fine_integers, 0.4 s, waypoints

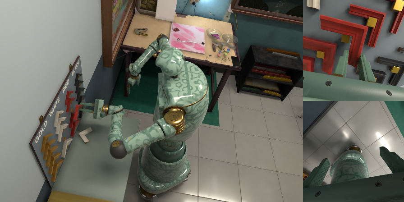R 300 -377 -8, 0 1 -100, -56 -83 0, 110. L 593 83 267, 100 -4 4, -6 -70 71, 22. Base. Camera 322 1000 1389, -9 -67 -74, -99 0 12
30020,-37747,-794,-29991,9157,30,11000,59282,8268,26660,17184,6784,17633,2209,0,0,0

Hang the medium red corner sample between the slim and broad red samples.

30034,-37740,-791,-29991,9157,32,11000,59814,8286,26829,16629,6598,17986,0,-3,1,0
